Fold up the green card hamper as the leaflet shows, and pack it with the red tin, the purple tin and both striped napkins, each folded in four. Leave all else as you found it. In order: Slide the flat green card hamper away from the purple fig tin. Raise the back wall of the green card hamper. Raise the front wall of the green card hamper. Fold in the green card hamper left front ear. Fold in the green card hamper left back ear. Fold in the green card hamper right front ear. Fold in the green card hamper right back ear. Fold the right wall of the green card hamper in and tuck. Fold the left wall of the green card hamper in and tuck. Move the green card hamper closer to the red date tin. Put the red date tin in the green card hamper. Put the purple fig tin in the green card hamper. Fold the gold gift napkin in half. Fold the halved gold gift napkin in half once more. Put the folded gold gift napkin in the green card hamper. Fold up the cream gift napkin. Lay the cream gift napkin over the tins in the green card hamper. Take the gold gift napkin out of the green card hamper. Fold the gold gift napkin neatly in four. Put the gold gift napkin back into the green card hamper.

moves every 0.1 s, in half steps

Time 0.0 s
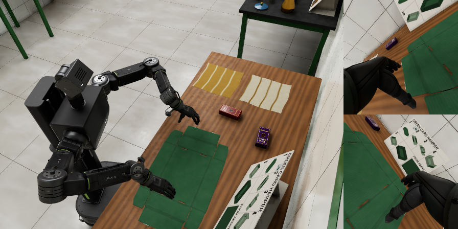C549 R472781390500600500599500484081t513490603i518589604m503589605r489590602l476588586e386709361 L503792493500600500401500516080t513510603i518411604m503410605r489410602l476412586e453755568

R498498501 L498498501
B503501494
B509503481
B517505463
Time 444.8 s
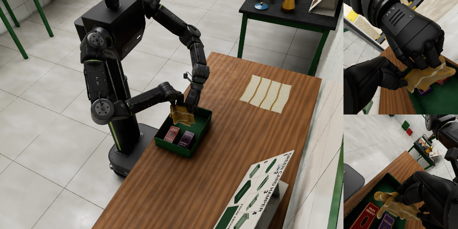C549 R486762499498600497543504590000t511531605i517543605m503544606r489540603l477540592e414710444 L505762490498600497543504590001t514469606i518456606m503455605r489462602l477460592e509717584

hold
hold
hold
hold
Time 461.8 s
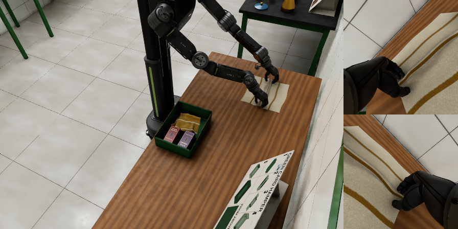C549 R612813543500600500588500453023t512519605i517555606m503555605r490555602l477559592e521743564 L637813590501600500412501547027t512484605i517445606m503444605r490445602l477440592e569740652

Rt500505500i500494500m500495500r500495500l500495500 Lt500494500i500506500m500505500r500505500l500505500
Rt500505500i500494500m500495500r500495500l500495500 Lt501494500i500506500m500505500r500505500l500505500
Rt500505500i500494500m500495500r500495500l500495500 Lt501493500i500506500m500505500r500505500l500506500
Rt500505500i500493500m500495500r500495500l500495500 Lt501493499i500506499m500505500r500505500l500506500
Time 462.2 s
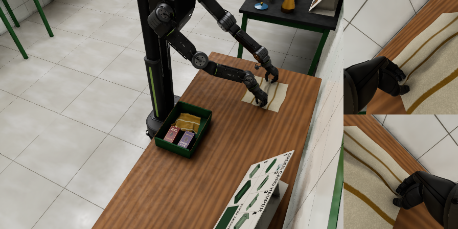C549 R612813543501600500588499453012t512524605i517549606m503549605r490549602l477553592e521743564 L637813590501600500412501547016t512480605i517452606m503451605r490451602l477447592e569740652

Rt500506500i500493500m500495500r500495500l500495500 Lt500492499i500507499m500505500r500505500l500506500
Rt500506500i500493499m500495500r500495500l500495500 Lt500493500i500506500m500505500r500505500l500506500
Rt500506500i500493498m500495500r500495500l500494500 Li500505500m500505500r500505500l500506500
Rt501507500i500494498m500494500r500495500l500494500 Lt500495500i500505499m500505500r500505500l500506500
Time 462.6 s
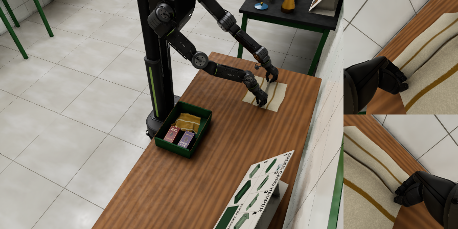C549 R612813543501600500588500453002t512528605i518542606m503544606r490543602l477546592e521743564 L637813590501600499412501547005t512475605i517458605m503457605r489457602l477454592e569740652

Rt501502499m500494499r500495500l500494500 Lt500493500m500505500r500505500l500506499
Rt501507498i500497499m500498499l500495500 Lt500495500i500501500r500504500l500505499
R497506499t502513496i499495498m500497498 Lt501491498i500504499m500502499
Rt502517495i499493497 Lt501485496i499507497m501504498
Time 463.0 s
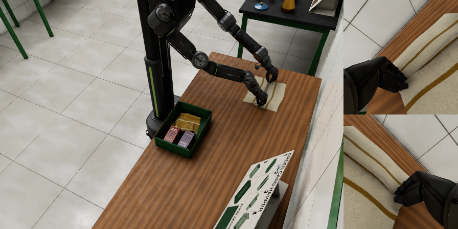C549 R612813543500600500588500453000t512529605i518541605m503541606r490539603l476540592e521743564 L637812590501600499412501547001t512473605i518460605m503459606r489462602l477460591e569740652

Lt501484495i499508497
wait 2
Rm501496498
R496502500 L497504503
R496492500 L495492504
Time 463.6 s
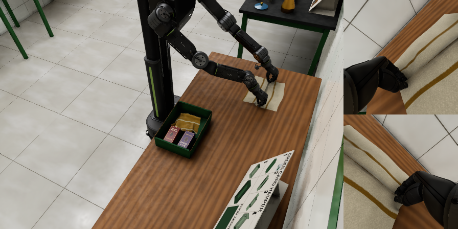C549 R612813543500600500588500453000t512530605i518542605m503542606r490539603l477540592e521743564 L637813590501600499412501547000t512472605i518460605m504460605r489462602l477460591e569740652

R496478500499500498500 L495478504499500498500
R494458502499500496500 L494460507
R491440504496500495500 L492442507499500496500
R488430507495500493500e466510466 L488430509498500494500
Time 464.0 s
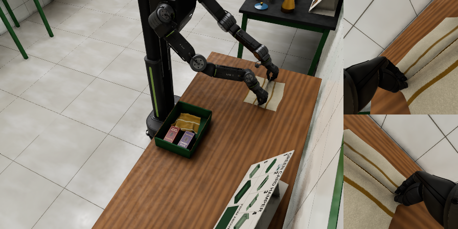C549 R612808543502600499588498453000t512530605i518542605m503542606r490539602l477540592e517745561 L637808590502600499412502547000t512472605i518460605m504460605r489462602l477460591e569744658

R488424507495500493500 L487426511497500493500
R486424508497500493500 L487424511495500493500e510510550
R487424509497500493500 L486424514495500493500
R483426511496500491500 L480424514495500493500
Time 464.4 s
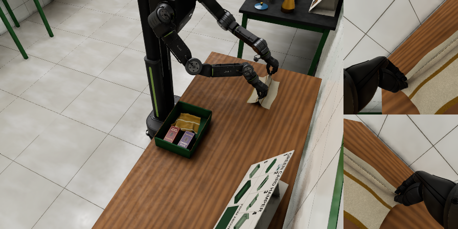C549 R610796544506600497588493453000t512530605i518542605m503542606r490539602l477540592e511747556 L636796592506600497412507547000t512472605i518460605m504460605r489462602l477460591e570747667

R475428514495500491500 L475428518495500491500
R466432517494500490500 L466432522494500490500
R457436521494500490500 L458438525494500490500
R448446526494500490500 L449448528496500489500
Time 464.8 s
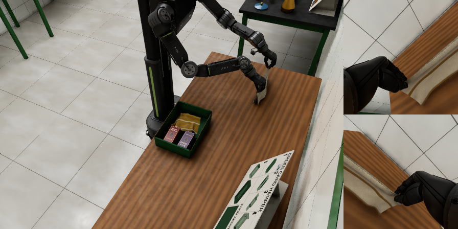C549 R606785547511599494587487453000t512530605i518542605m503542606r490539602l477540592e505749552 L631785594511599494412513546000t512472605i518460605m504460605r489462602l477460591e569749675

R442454529496500489500 L441456531496500489500
R437466531496500489500 L436466535494500490500
R434478534494500490500 L433476537494500490500
R430488535494500490500e436520490 L431488537494500490500
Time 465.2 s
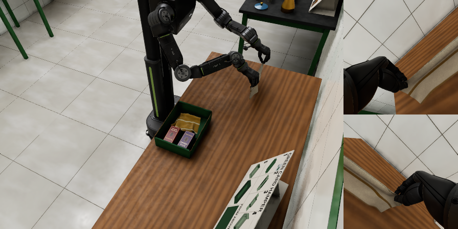C549 R597779551518598491586480454000t512530605i518542605m503542606r490538602l477540592e496753550 L622779599517598490413520546000t512472605i518460605m504460605r489462602l477460591e565754684

R428494536495500491500 L430494535496500489500
R428498536495500491500 L430500535496500491500
R427502534496500491500 L428500536496500491500
R428504536497500493500 L428502536495500493500e466516552
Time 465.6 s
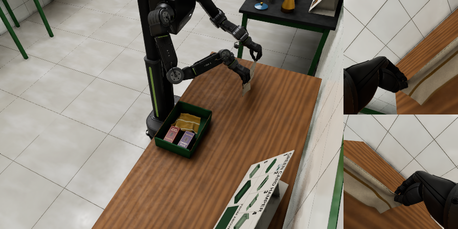C549 R586778557523597488585474454000t512530605i518542605m503542606r490538602l477540592e485756549 L611778604523597488415526545000t512472605i518460605m504460606r489462602l477460591e559758692

R428504536497500493500 L429502538495500493500
R428504536 L431504537
R430506535497500497500 L431506537499502496500
R433506532 L436506533
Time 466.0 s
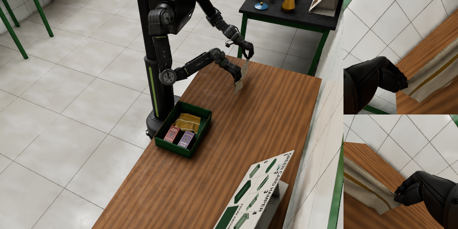C549 R575779562526595486584470455000t512530605i518542605m503542606r490538602l477540592e475758550 L600779610526595486416530545000t512472605i518460605m504460606r489462602l477460591e553760700

R439506530 L439506532
R448506526499500498500e460500501 L448506526499500498500
R457506521 L455506524
R471504513 L472504515
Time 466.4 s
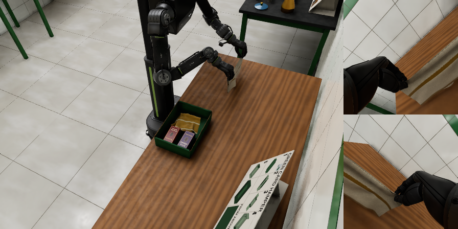C549 R567780567527595485584469455000t512530605i518542605m503542606r490538602l477540592e468759551 L592780615527595485416531545000t512472605i518460605m504460606r489462602l477460591e548761705

hold
R493500503
hold
hold
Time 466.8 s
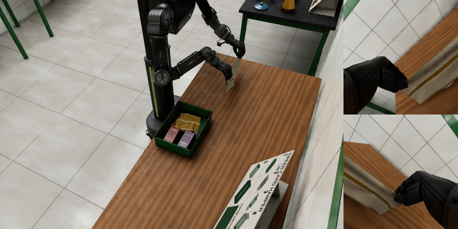C549 R565780568527595486584469455000t512530605i518542605m503542606r490538602l477540592e466759551 L590780615527595485416531545000t512472605i518460605m504460606r489462602l477460591e547761706

hold
hold
hold
hold
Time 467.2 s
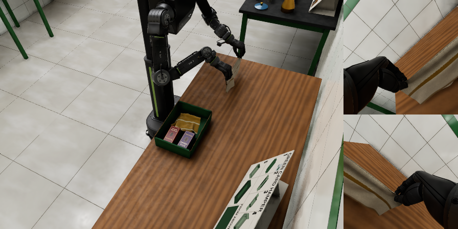C549 R565780568527595486584469455000t512530605i518542605m503542606r490538602l477540592e466759551 L590780615527595485416531545000t512472605i518460605m504460606r489462602l477460591e547761706

hold
hold
hold
hold
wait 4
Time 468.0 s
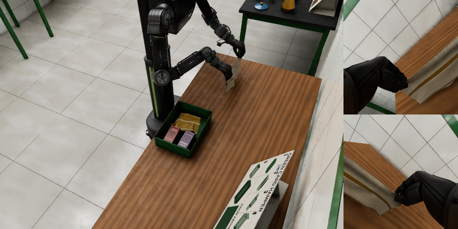C549 R565780568527595486584469455000t512530605i518542605m503542606r490538602l477540592e466759551 L590780615527595485416531545000t512472605i518460605m504460606r489462602l477460591e547761706

R493508503 L491506505
R486516508501500502500 L484516508501500502500
R478528510 L479528512
R476534511501500504500 L479534512503500503500
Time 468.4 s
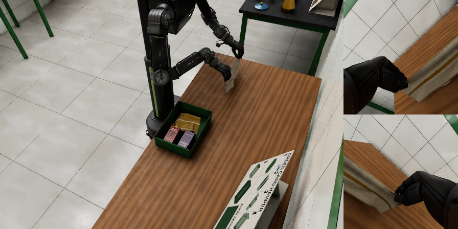C549 R563783569527595486584470455000t512530605i518542605m503542606r490538602l477540592e464759551 L588783616526595485416530545000t512472605i518460605m504460606r489462602l477460591e546762707

R489538504503500507500 L490538506505500507500
R505540496507500512500 L506540498507500512500
R524536489508500516500 L522538490508500516500e524498478
R534532483509500518500 L535532484509500518500
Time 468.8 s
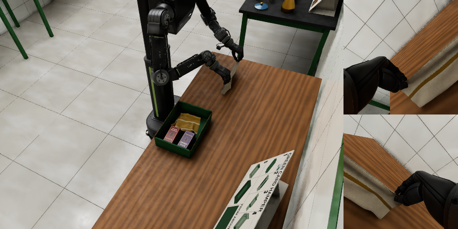C549 R563789568520597489586477454000t512530605i518542605m503542606r490538602l477540592e465760552 L588789616520597489414523546000t512472605i518460605m504460606r489462602l477460591e545762707

R540528480509500518500 L540528480509500518500
R541526478509500518500 L541526480509500518500
R539526479509500518500 L541526480509500518500
R540526480511500517500 L540526480509500518500
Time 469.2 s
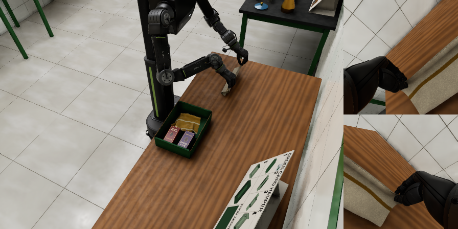C549 R570794565510599494587488453000t512530605i518542605m503542606r490538602l477540592e473760552 L595794613511599494412512547000t512472605i518460605m504460606r489462602l477460591e550761701

R538528481511500517500 L540530482511500517500
R538532481511500517500 L536532482509500518500
R536534482509500518500 L536534482509500518500
R536534482509500518500 L534534483509500518500
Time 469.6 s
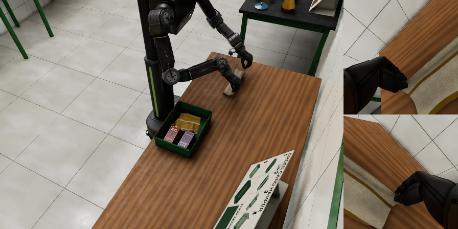C549 R575800562500600500588499453000t512531605i518542605m503542606r490538602l477540592e480759552 L600800610500600500412501547000t512472605i518460605m504460605r489462602l477460591e555760694

R534536483509500518500e554488501 L535536484509500518500
R532536483511500517500 L533538485509500518500
R530536484511500517500 L531536486509500518500
R528536485509500518500 L529536487509500518500
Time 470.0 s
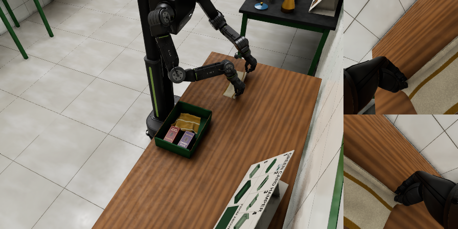C549 R580806560490599505587511453000t512531605i518542605m503542606r490538602l477540592e488757553 L605806608490599505412489547000t512472605i518460605m504460605r489462602l477460591e558759687

R525532488508498516500 L525532488508500516500
R520528490507498512500 L522528490507500512500
R512518493 L515516494505500509500
R507508495501500504500 L507508497
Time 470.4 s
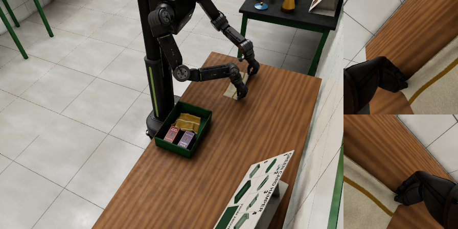C549 R583810558484598509587518454000t512531605i518542606m503542606r490538602l477540592e495756554 L608810606483598509413481546000t512472605i518460605m504460605r489462602l477460591e561757681

hold
hold
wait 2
R502494499t501511496i499495498m500499499r499502500l499502500 L503496501t501489496i499505498m500501499r500498500l499498501
R504490499t501500499i500506501m500509500r499508500l498510501 L504492499t501499498i500493501m499490500r499490501l497490502
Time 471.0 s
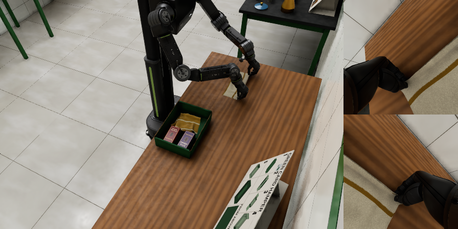C549 R584811558483598509587519454000t512531605i518543606m503542606r489539602l476540592e496756555 L609811606483598509413480546000t512472605i518460605m504460605r489461602l477460592e561757680

R504486499499500498500t501487500i499515500m500515500r499522501l499523501 L506486498499500498500t500510499i500481502m499479501r499476502l499477501
R504482499499500496500t500482500i499521500m500518500r500521500l501523500 L504482499498500494500t500515500i500477500m500478500r500478501l501477500
R502478499497500493500i499518499m500515500r501514500 L502476499495500493500t500514501i500481500m500484500r501487499
R500474500496500491500m500510500r501509499l502507499 L500474500495502491500i500490499r501492498l501493499
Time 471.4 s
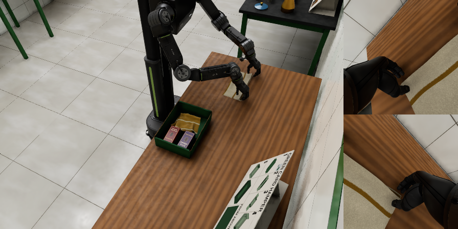C549 R585808557485599508587517453032t512516605i517562606m503560606r489560603l476564593e496755554 L610808605485598508413483546033t513484604i518438606m503437606r489439604l476436593e561757680

R499472503496494491500l501503499 L500474500495506491500t500503500l501497499
R496472506496488491500i500501500 L497474499495512491500
R492470507496478491500 L497470497495522491500
R488468509496472491500 L495466498495528491500
